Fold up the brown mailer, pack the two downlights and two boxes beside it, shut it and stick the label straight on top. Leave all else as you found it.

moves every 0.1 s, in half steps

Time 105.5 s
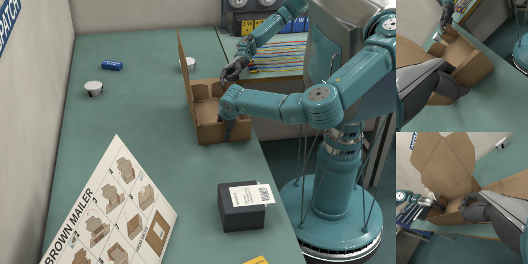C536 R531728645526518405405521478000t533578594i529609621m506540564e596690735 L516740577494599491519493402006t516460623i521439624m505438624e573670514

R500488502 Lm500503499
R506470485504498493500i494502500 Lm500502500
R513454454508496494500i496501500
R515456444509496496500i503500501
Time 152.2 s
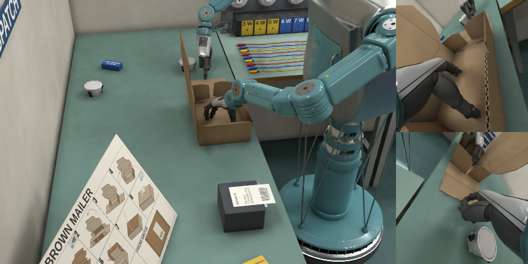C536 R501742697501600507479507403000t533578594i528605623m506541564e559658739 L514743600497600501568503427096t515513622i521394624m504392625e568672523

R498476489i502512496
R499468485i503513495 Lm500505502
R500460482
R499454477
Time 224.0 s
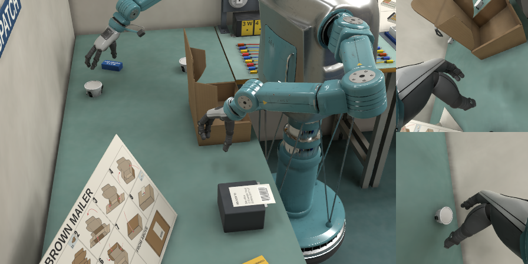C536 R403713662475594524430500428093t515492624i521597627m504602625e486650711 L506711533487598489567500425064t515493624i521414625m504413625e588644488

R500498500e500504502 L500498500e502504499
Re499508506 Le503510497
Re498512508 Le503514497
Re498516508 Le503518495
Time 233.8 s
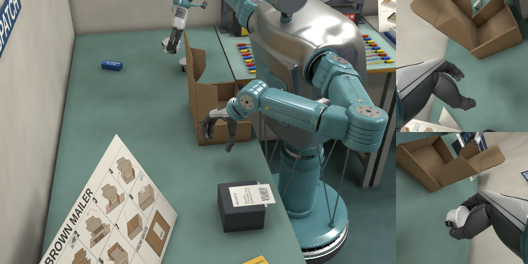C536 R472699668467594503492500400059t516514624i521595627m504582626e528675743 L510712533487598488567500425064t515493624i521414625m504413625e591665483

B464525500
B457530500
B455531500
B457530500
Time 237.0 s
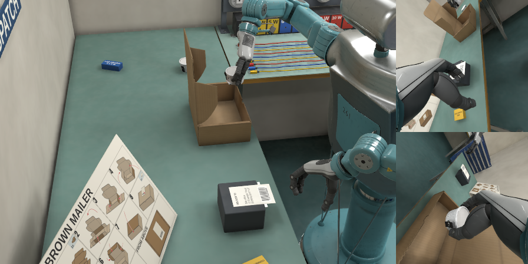C536 R526699609466594503492500400060t516512625i521594627m505581625e583675684 L564711474487598488567500426064t515493624i521414625m504413625e647665424

L467500474500506500500
L434502447500512500500
L417504435500516500500
L414504430500518500500
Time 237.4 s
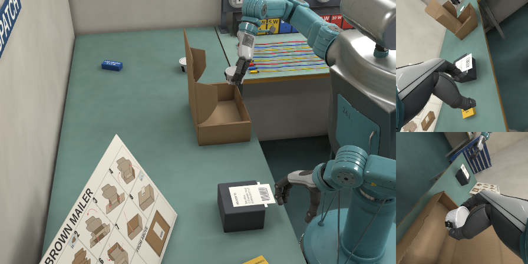C536 R526699609466594503492500400060t516512625i521594627m505581625e583675684 L550712463486599490560500420064t515493624i521414625m504413625e639665424

L412504430500518500500e425498513
L414508430498516501500
L421528436498516501500
Rt499513499 L433554445498516501500
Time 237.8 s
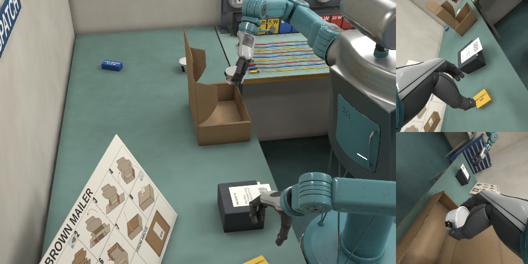C536 R526699609466594503492500400060t516512625i521594627m505581625e583675684 L532716450485599492549501413064t515493624i521414625m504413625e621667428

L457576463498512501500
L480580481
L496552493
hold
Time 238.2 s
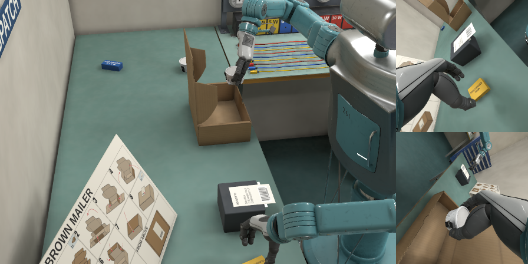C536 R526699609466594503492500400060t515512625i521594627m505581625e583675684 L528729446484598492545500411064t515493624i521414625m504413625e614674431

hold
L500500500500500500500
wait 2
L501528502t500497500i500503500m500503500e498504501
L503554505t500494500m500502500
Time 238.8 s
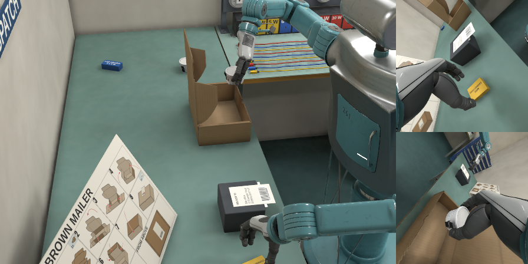C536 R526699609466594503492500400060t515512625i521594627m505581625e583675684 L528731446484598492545500411063t515492624i521414625m504414625e614675431

L501554502t501483499i500510500m500505500
L500538500t500497500i500502500m500501500
L500528500t500504500i500498500m500501500
L502526500i500496500
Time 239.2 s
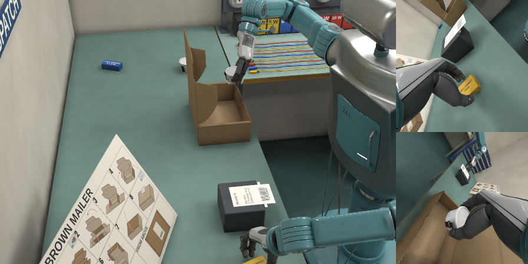C536 R526699609466594503492500400060t515512625i521594627m505581625e583675684 L529741447484598492545500411052t515485624i521419625m505417625e613679432

L500516500
L500506500
Ri501500500m500493499
hold
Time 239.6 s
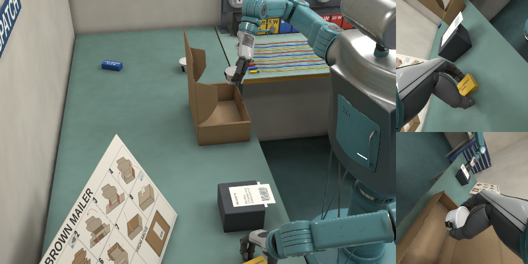C536 R526699609466594503492500400060t515512625i521594627m505581625e583675684 L529743447484598492545500411057t515489624i521417625m505417625e613680432

hold
hold
Lt500494500i500505500m500505500
hold
Li500505500m500505500
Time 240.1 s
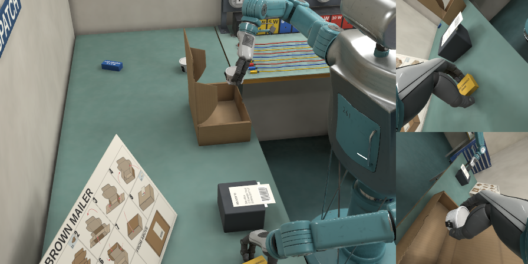C536 R526699609466594503492500400060t515513625i522595627m504581626e583675684 L529743447484598492545500411050t515485624i521421625m505421625e613680432

Lt500496500i500505500m500505500
Lt500496500i500505500m500505500
Lt500496500i500505500m500505500
Lt500496500i500505500m500505500
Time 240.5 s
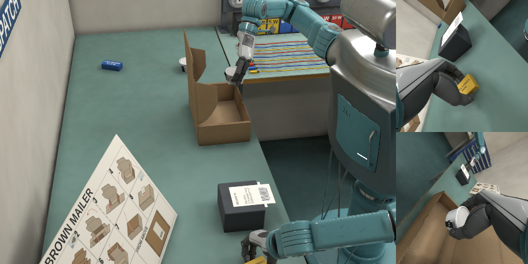C536 R526699609466594503492500400060t515513625i522595627m504581626e583675684 L529743447484598492545500411040t516481624i521426625m505426625e613680432

Lt500501500i500505500m500505500
Lt500497500i500502500m499500500
Lt500492499i500503499m500500499
Lt501486498i500505499m500501499
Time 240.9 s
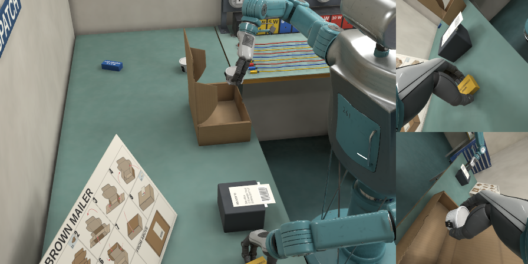C536 R526699609466594503492500400060t515513625i522595627m504581626e583675684 L529743447484598492545500411038t515481625i521428626m504428625e613680432

Rt501512499i499499500 Li500506499m500503499
L500494500t501488498i500509498m500505499
L500482500m500506499
L500460500
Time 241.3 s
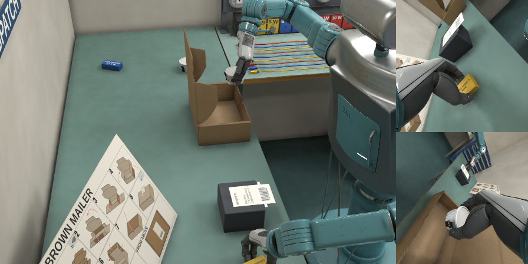C536 R526699609466594503492500400060t516513625i521595627m504581626e583675684 L529741447484598492545500411036t516479624i521429625m504428625e613679432

L500436500
L500416500e505456495
L500404500
L500404500
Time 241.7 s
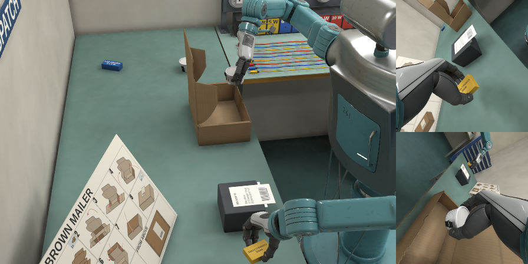C536 R526699609466594503492500400060t516513625i521595627m504581626e583675684 L529724446484598492545500411036t516479625i521429625m504429625e615671431

L500412500
L500438500
L500472500
L500494500
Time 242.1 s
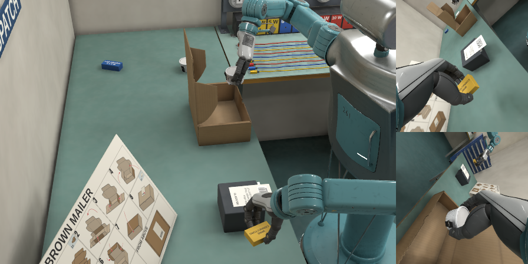C536 R526699609466594503492500400060t516513625i521595627m504581626e583675684 L529711447484598492545500411036t516479625i521429625m504429625e615667431

hold
hold
R470518487
R439536471
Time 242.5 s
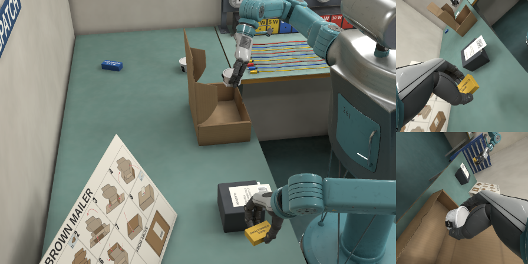C536 R522701607466594503492500400060t516513625i521595627m504581626e581674684 L529711447484598492545500411036t516479625i521429625m504429625e615667431

R424548463
R422550463
R430550467
R442546474500500502500
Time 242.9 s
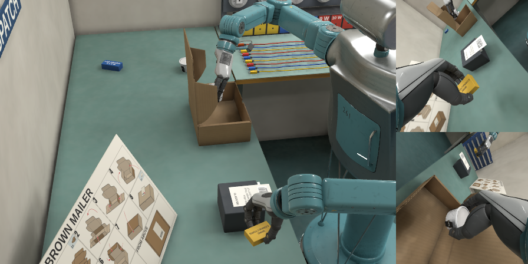C536 R506712600467594503492500400060t516513625i521595627m504581626e567672678 L529711447484598492545500411036t516479625i521429625m504429625e615667431

R467530484
hold
hold
Rt499512499
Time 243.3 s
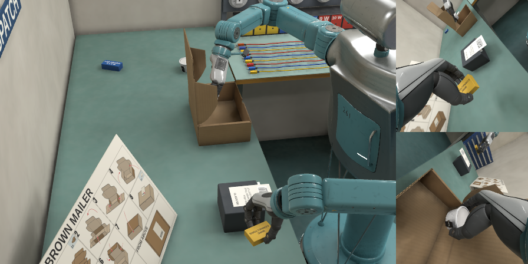C536 R503714598466594503492500400060t516513625i521595627m504581626e564672676 L529711447484598492545500411036t516479625i521429625m504429625e615667431

R500502500
R500514500
R502532500
R502552500
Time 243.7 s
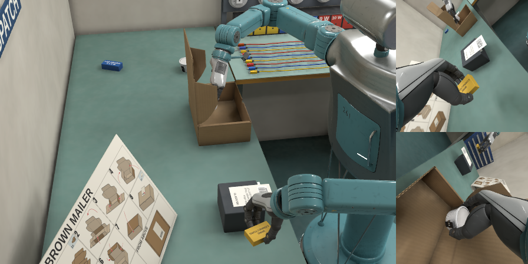C536 R503719598466594503492500400060t515513625i521595627m504581626e564672677 L529711447484598492545500411036t516479625i521429625m504429625e615667431

R500564500
R500570500
R500568500
R502556500
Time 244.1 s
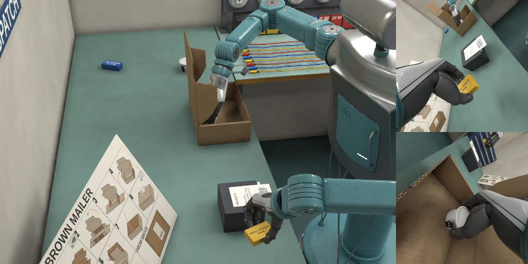C536 R503734598466594503492500400060t515513625i521595627m504581626e563674676 L529711447484598492545500411036t516479625i521429625m504429625e615667431

R502538500
R500524500
R500516500
R500510500
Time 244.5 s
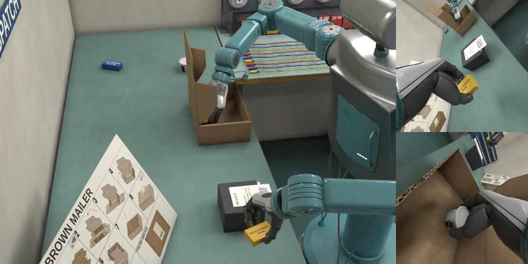C536 R504739598466594503492500400060t515513625i521595627m504581626e562675676 L529711447484598492545500411036t516479625i521429625m504429625e615667431

R500506500
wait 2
Rt500509499m500494499
Rt500503500i501500500m500498500
Rt500499500i500501500m500501500
Rt500499500i500502500
Rt500499500m500502500
Rt500498500m500503500
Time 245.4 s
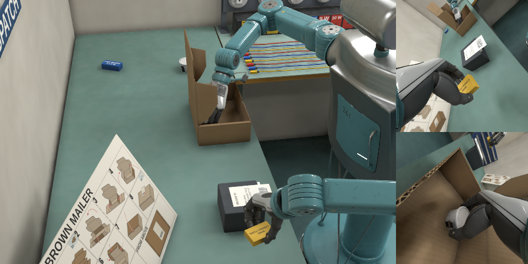C536 R504739598466594503492500400063t515511625i521595627m504583626e562675675 L529711447484598492545500411036t516479625i521429625m504429625e615667431

Rt500492500i500503499m500507500
Rt500486500i500508498m500513500
Rt500489500i500509498
Ri500508498
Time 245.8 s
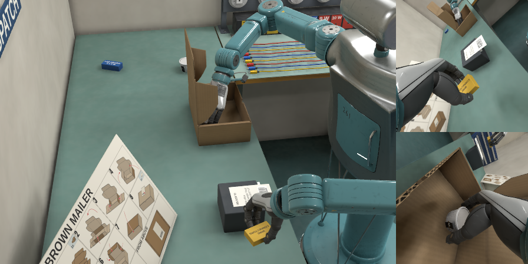C536 R504739598466594503492500400086t515498625i521602625m504596626e562675675 L529711447484598492545500411036t516479625i521429625m504429625e615667431

R500498500i500504499
R500490500i500502499
R500478500
R500454500i500502500
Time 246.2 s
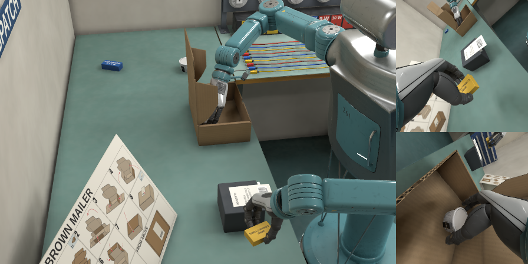C536 R504736598466594503492500400088t515497625i521605624m504597626e562675676 L529711447484598492545500411036t516479625i521429625m504429625e615667431

R500432500i500501500 Lt500487498i499508499
R500418500i500499501
R500414500i500497501
R500418500i500496501
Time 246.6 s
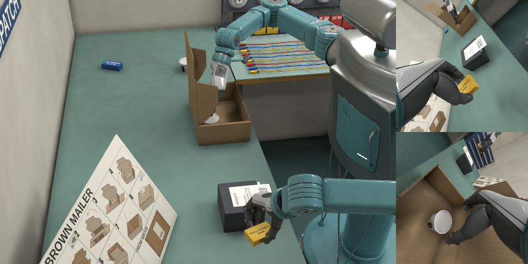C536 R504718598466594503492500400088t515497625i521604625m504597626e564673677 L529711447484598492545500411036t515479625i521429626m504429625e615667431

R500430500i500496501
R498458500i500496501
Ri500496500
Ri500496500
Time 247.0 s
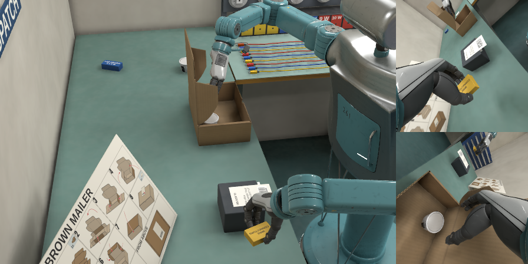C536 R503711598466594503492500400085t515497625i521597626m504597626e564672676 L529711447484598492545500411036t515479625i521429626m504429625e615667431

hold
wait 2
R532476514t500493499i500507499m500507499
R563450527t500491499i500509499m500510500
R580434536i500508499m500508500
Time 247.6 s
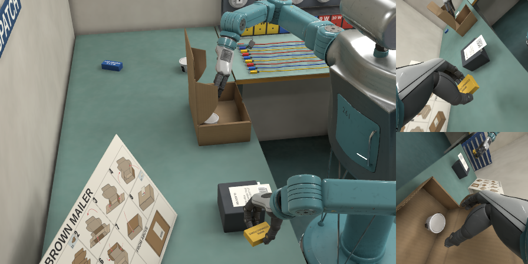C536 R510706601466594503492500400096t515491624i521603625m504603625e569671679 L529711447484598492545500411036t515479625i521429626m504429625e614667431

R582432536t500497499
R582432536
R582434536
R578438535e547514511
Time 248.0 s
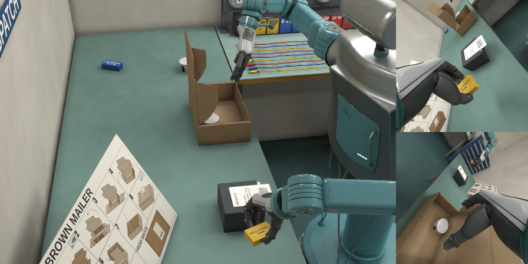C536 R527691609465594503492500400096t515488623i521604625m504606626e583672684 L529711447484598492545500411036t515479625i521429626m504429625e615667431

R567446530
R541466518
hold
hold
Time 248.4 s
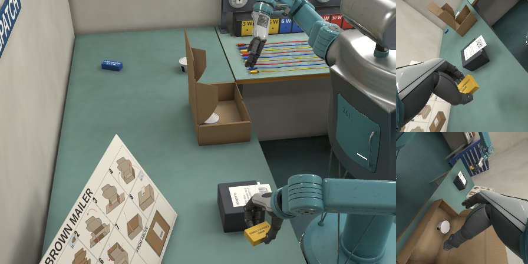C536 R537684613466594503492500400096t515488623i521604625m504606626e588674685 L529711447484598492545500411036t515479625i521429626m504429625e615667431

hold
hold
hold
B502495497
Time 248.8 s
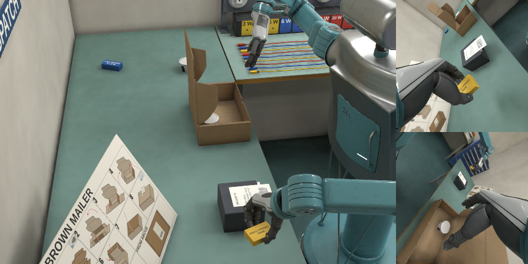C536 R537684613466594503492500400096t515488623i521604625m504606626e588674685 L529711447484598492545500411036t515479625i521429626m504429625e615667431

B507486493
B513476488
B518468484
B523460480
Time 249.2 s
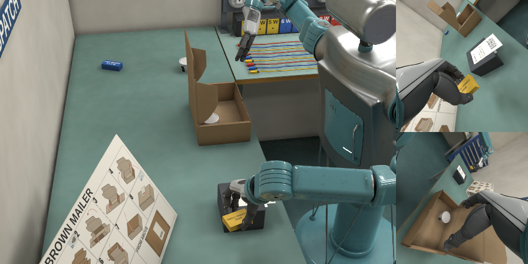C536 R529684626466594504488500401096t515488623i521604625m504606626e584674694 L514711460484598493541500409036t515479625i521429626m504429625e602667439

B526453476
B528448473
B529445472
B530444471
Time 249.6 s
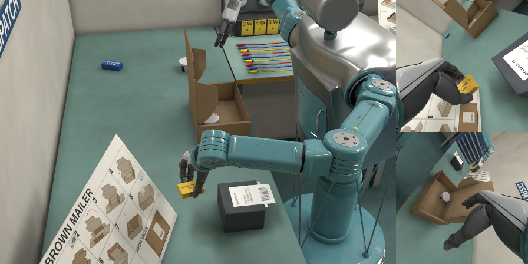C536 R514684653467594507480500402096t515488623i521604625m504606626e574674715 L485711489484598494534500406036t515479625i521429626m504429625e572667460

B531444471
B530445471
B528448473
B525453476
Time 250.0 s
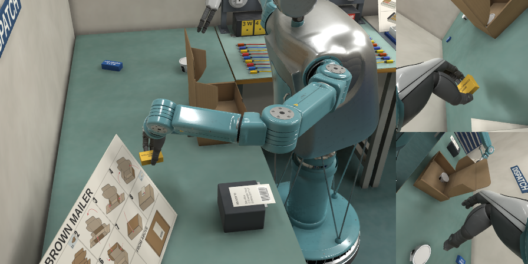C536 R501684683467594510471500404096t515488623i521604625m504606626e566674740 L458711522483598496525500403036t515479625i521429626m504429625e541667485

B522460479
B518468483
B514476488
B508485492
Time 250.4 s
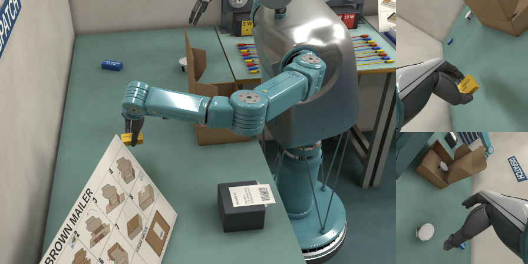C536 R494684699468594511467500406096t515488623i521604625m504606626e563674755 L444711541483598496521500402036t515479625i521429626m504429625e524667502

B503494497
hold
hold
hold
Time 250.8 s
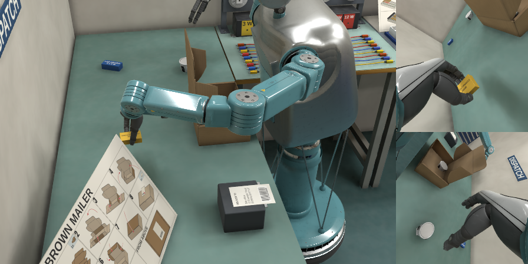C536 R494684699468594511467500406096t515488623i521604625m504606626e562674756 L444711541483598496520500402036t515479625i521429626m504429625e522667504

hold
hold
hold
R458512502498520500500
R416526507496538499500
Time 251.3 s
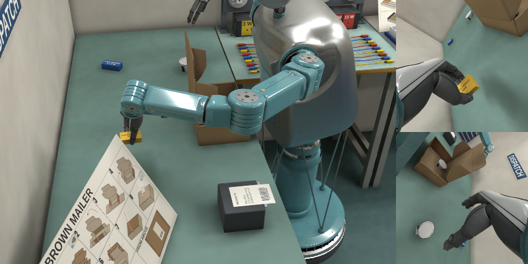C536 R491685700468594513461499408096t515488623i521604625m504606626e561673757 L444711541483598496520500402036t515479625i521429626m504429625e522667504

R393534507495548497500
R387534508495552497500
R387534508494552499500
R387534510494552499500
